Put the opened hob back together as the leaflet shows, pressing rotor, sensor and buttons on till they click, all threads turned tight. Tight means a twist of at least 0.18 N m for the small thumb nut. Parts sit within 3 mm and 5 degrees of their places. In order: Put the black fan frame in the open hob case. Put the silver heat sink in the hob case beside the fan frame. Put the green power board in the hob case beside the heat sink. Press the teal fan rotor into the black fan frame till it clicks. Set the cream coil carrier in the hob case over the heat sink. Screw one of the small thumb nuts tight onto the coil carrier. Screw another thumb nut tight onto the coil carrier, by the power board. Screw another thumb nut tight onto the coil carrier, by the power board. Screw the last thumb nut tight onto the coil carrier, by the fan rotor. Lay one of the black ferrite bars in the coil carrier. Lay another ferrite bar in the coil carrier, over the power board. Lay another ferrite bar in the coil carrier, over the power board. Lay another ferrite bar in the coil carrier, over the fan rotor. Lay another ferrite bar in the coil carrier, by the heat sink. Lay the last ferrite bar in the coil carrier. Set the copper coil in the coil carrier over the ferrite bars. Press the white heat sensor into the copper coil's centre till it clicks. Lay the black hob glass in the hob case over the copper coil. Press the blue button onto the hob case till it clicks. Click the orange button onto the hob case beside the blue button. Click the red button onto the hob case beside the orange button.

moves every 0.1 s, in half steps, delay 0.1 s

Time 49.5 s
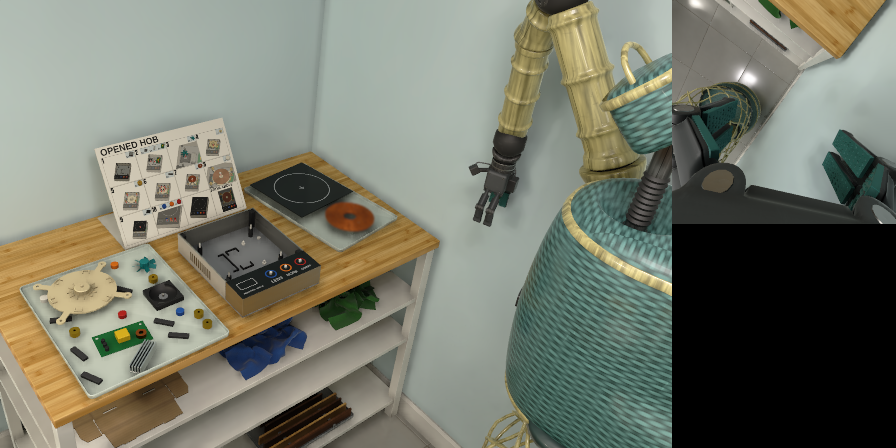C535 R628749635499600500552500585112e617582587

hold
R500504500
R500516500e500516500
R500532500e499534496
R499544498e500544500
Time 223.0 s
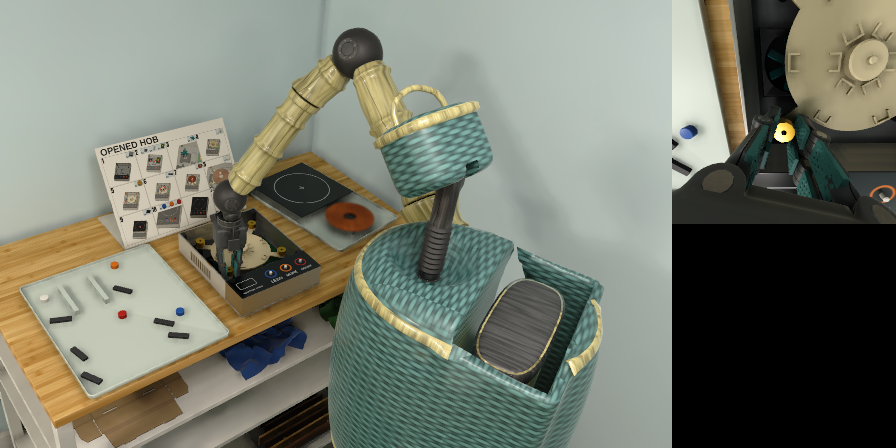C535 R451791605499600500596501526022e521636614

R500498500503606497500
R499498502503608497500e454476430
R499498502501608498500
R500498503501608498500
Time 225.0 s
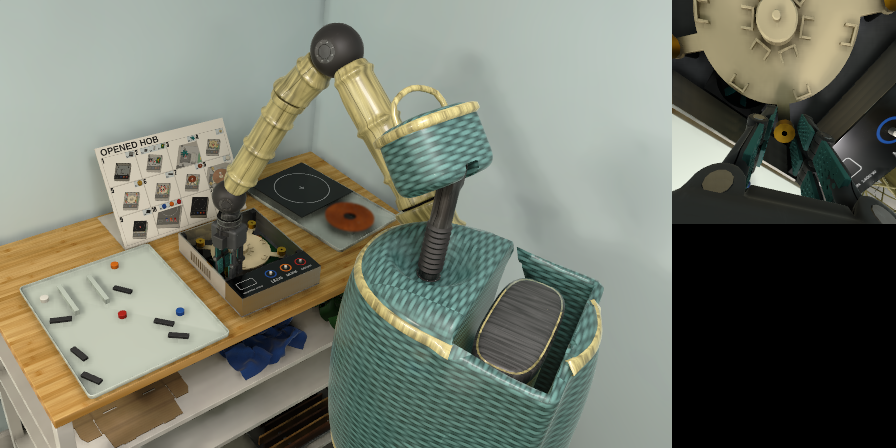C535 R451791606500600501591500459030e511630598

R501500498497386500500
R500500500499386502500e550536574
R498500499499386502500
R500500497500386500500e544544566
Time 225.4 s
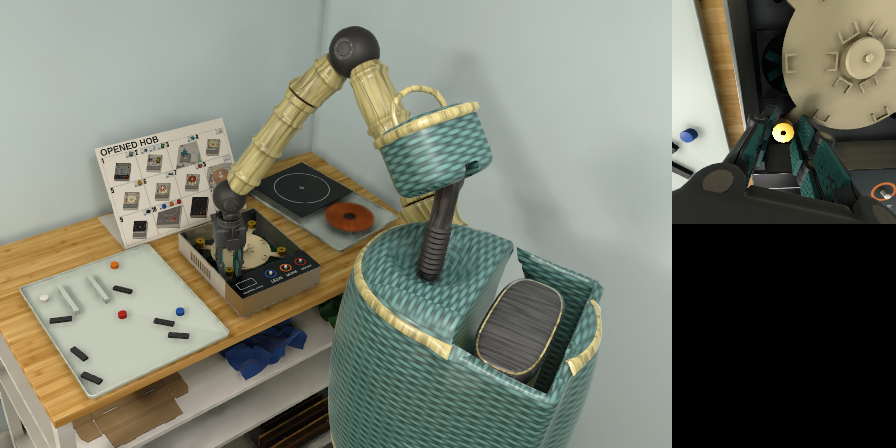C535 R451791606500600500590500544030e521636614

R498500499500388500500
R498502499499388502500e539546556
R500500497499388502500
R501500498500392500500e532546546
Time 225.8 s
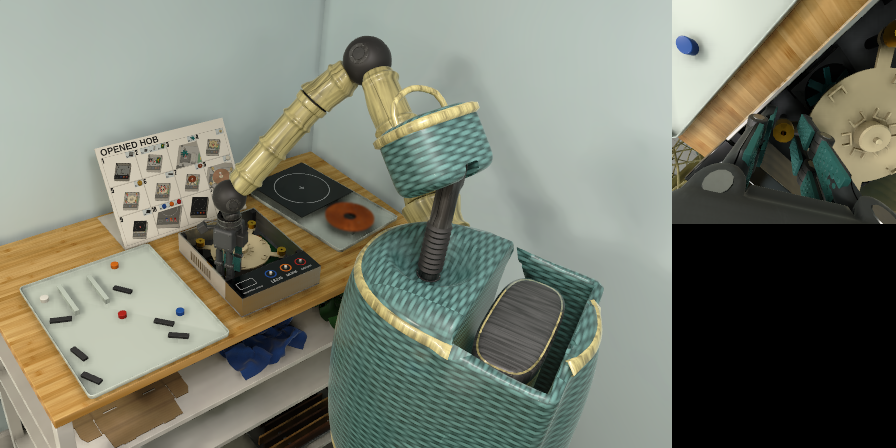C535 R451791606500600500525500597030e530646628

R501500498500394500500
R500500500499396502500
R498500499499398502500e522536529
R500500497500398500500
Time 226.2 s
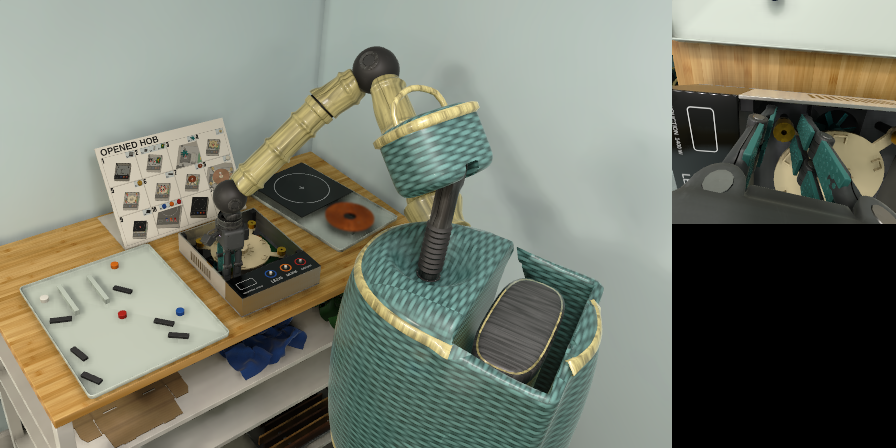C535 R451791606499600500446500584030e537655636

R501500498500396500500e516536524
R498498499500396500500
R500500500499396502500e516532521
R500500500499396502500
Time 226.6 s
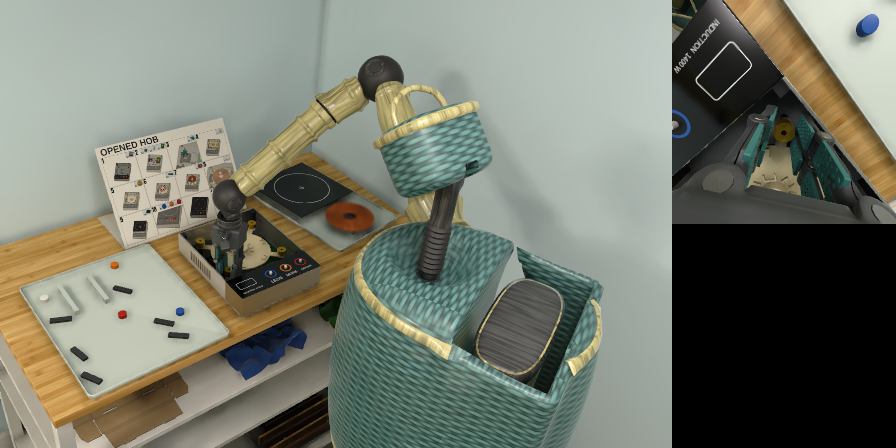C535 R451791606500600500402500522030e540662642

R500500500500410500500e511526515
R500500497500428500488
R500500497500456500500
R500500500500482500500
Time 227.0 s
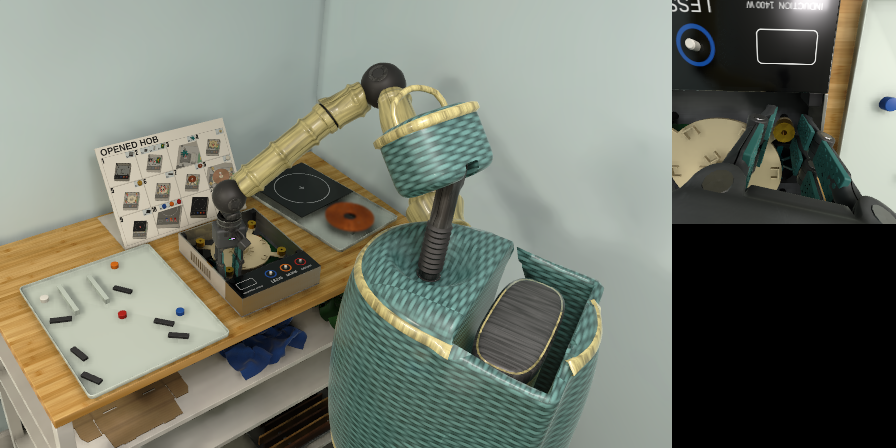C535 R451791606500600500411500455029e543667645

R500500500500496500500
hold
hold
R500500500500524500500
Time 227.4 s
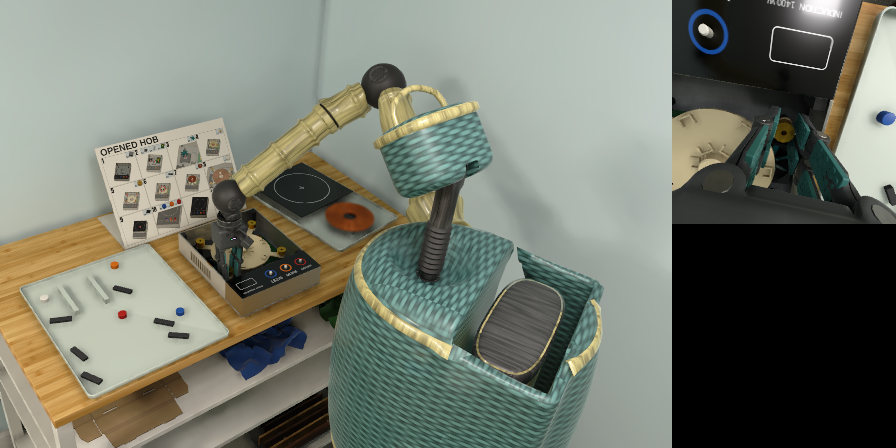C535 R451791606500600500415500448022e543667645

R500500500500552500500e497490495
R500500500500578500500
R500500500500596500500e490478487
R500500500501602498500
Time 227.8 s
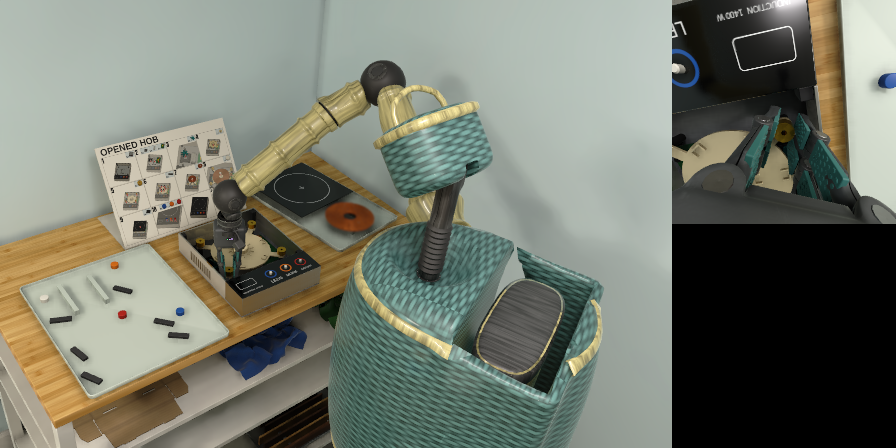C535 R451791606500600499402500481022e542665644

R500500500501602498500e483472480
R500500500501604498500
R500500500501604498500e482468477
R500500500501604498500
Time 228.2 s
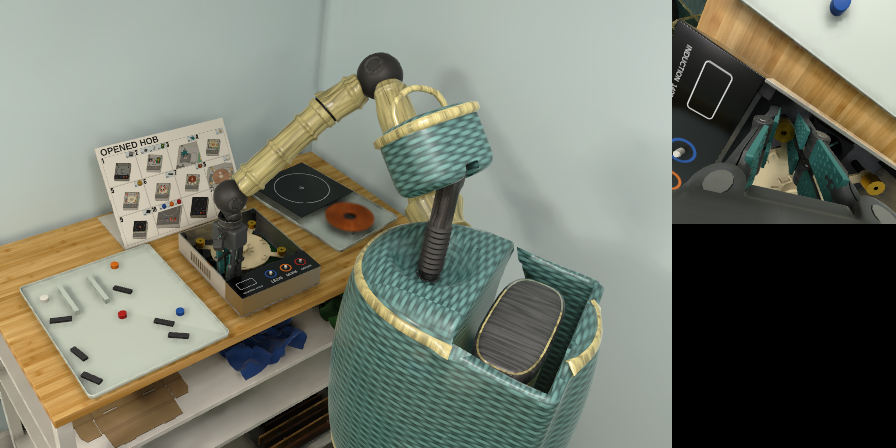C535 R451791606499600499423500564022e539659640

R500500500501604498500e475466471
R500500500500604497500
R500500500500606497500e470462461
R500500500501608498500e467458456
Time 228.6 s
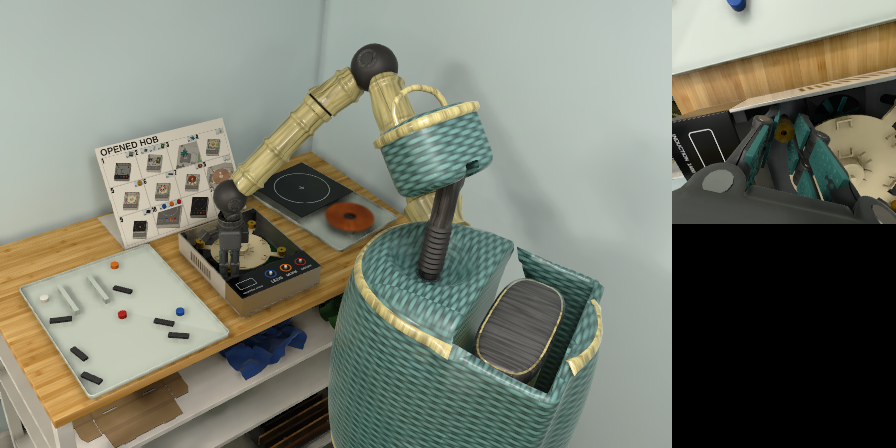C535 R451791606499600500482500598022e534652634

R500500500501610498500
R500498500501612498500e458454444
R500498500501614498500e457456440
R500498500501616498500e453458434
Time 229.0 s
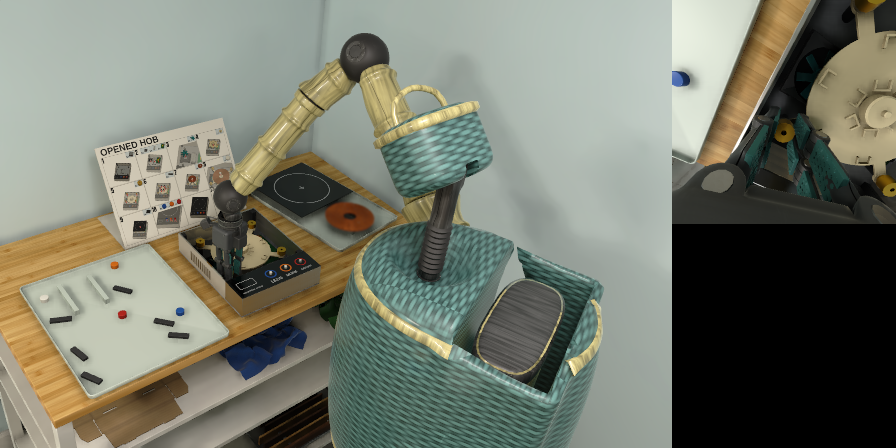C535 R451791606499600500561501579022e527642623

R500498500503614497500
R500498500503614497500e450464426
R500498500501614498500
R500498500501612498500
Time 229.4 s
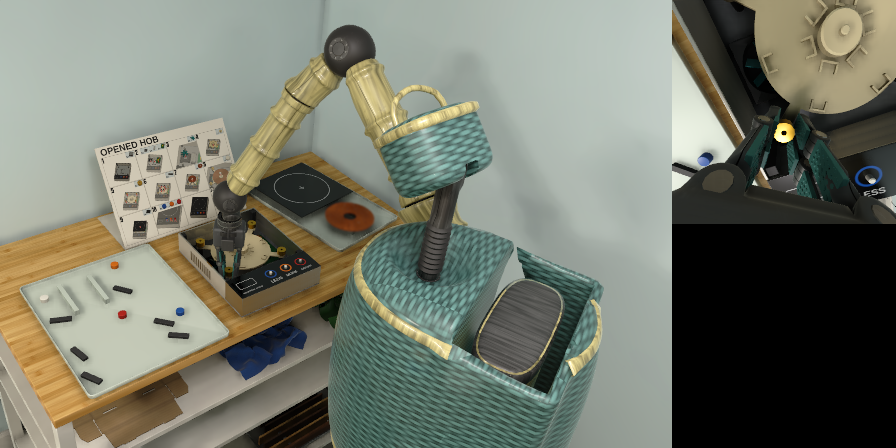C535 R451791605500600500600500492021e517634609

R500498500501614498500e453476426
R499498502501614498500
R499498502501614498500e457486433
R500498503503608497500
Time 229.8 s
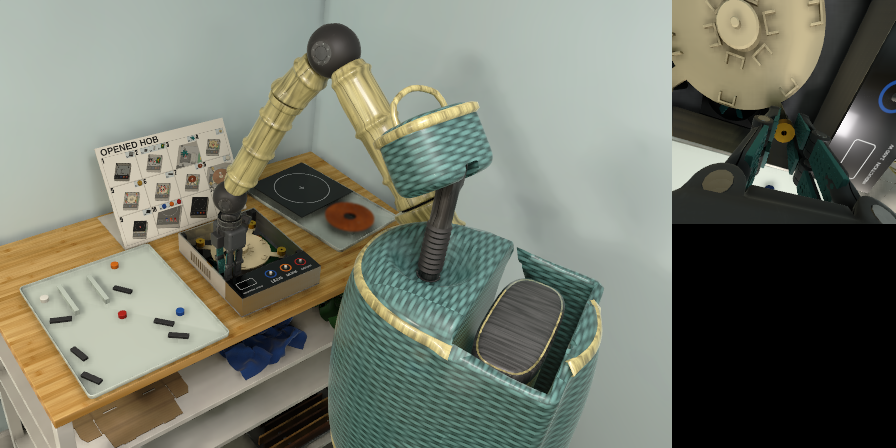C535 R451791605500600499558500419021e508629594

R500498503501588498500
R499498502501562498510e470494446
R500498503503530500509
R500498503503508500500
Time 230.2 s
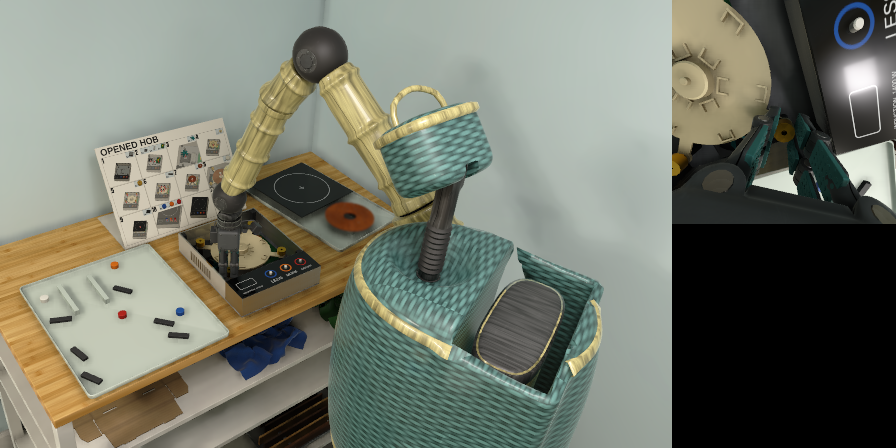C535 R451792605500600499506499400022e500627582

hold
R500500497500494500500
R500500497500474500500
R500500497500446500500
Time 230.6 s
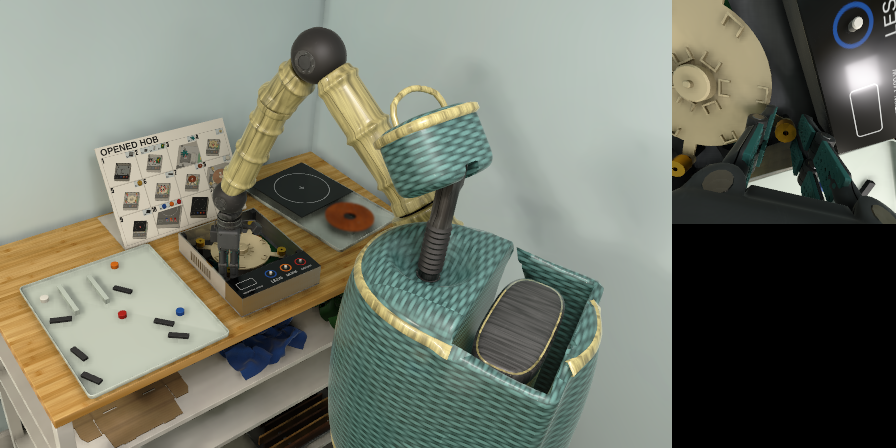C535 R451791606500600500504500400031e499627580

R501500498498416499500
R502500501498396499500e535506561
R500500500500388500500
R498500499499386502500e543514567
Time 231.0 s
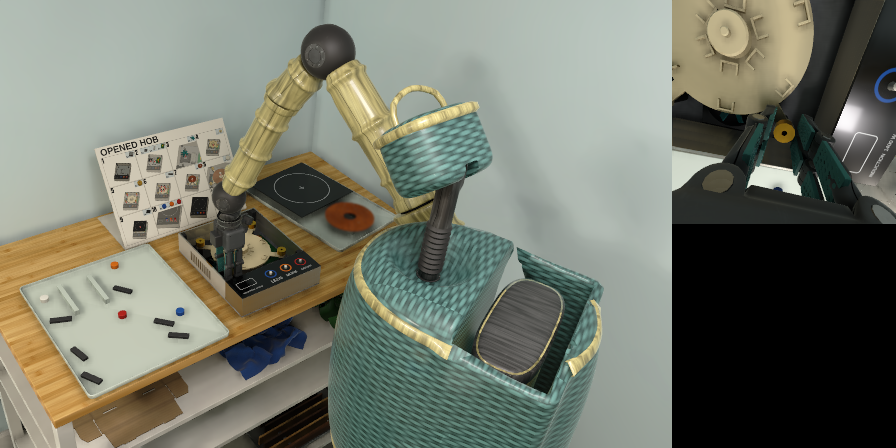C535 R451791606501600500558500419031e504628589

R500500497500386500500e546520573
R500500500500386500500
R502500501499388502500
R500500500499388502500e549532573
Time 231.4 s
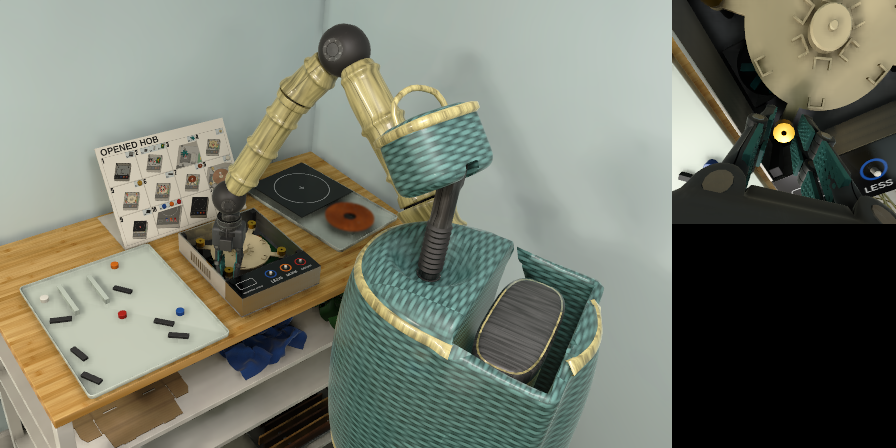C535 R451791606500600501600500493031e514632604

R500500497500386500500
R500500497500386500500e546544570
R498500499500388500500
R500500500500388500500e543546560
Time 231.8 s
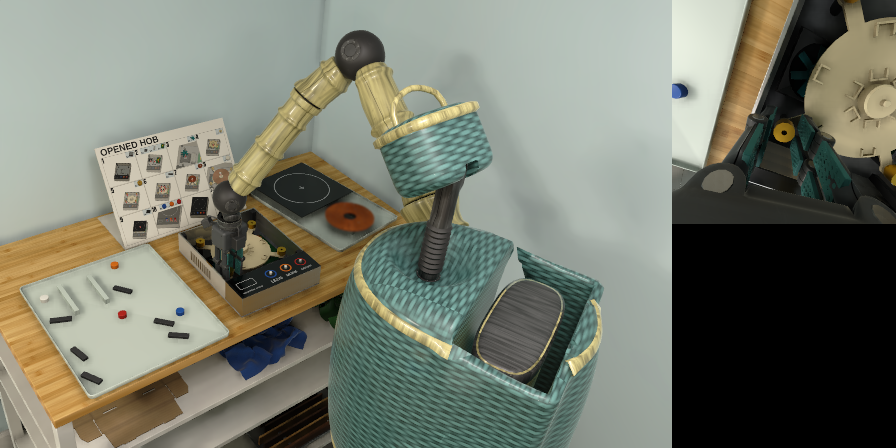C535 R451791605500600501570500572031e524639619

R501500498498390499500
R501500498497390500500
R500502500499390502500e532544546
R500500500500392500500
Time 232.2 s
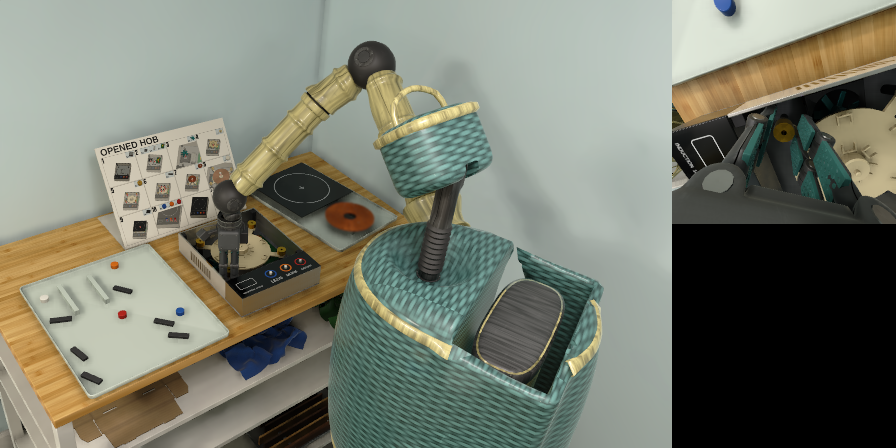C535 R451791606500600500491500600031e533649631

R501500498500394500500e524540533
R500500497499396502500
R500500497499396502500e521534525
R498500499499396502500
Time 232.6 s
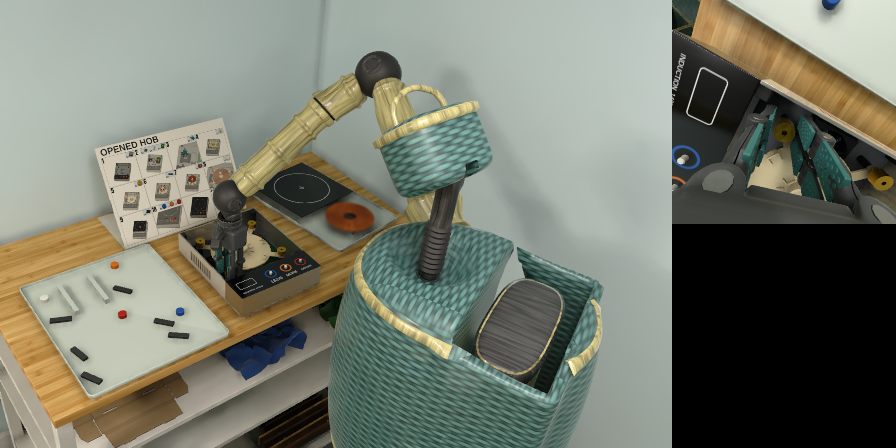C535 R451791606500600500416500554031e538658639

R500500500500398500500e516532521
R498500499500396500500
R501500498500404500500e513526516
R501500498499422502500
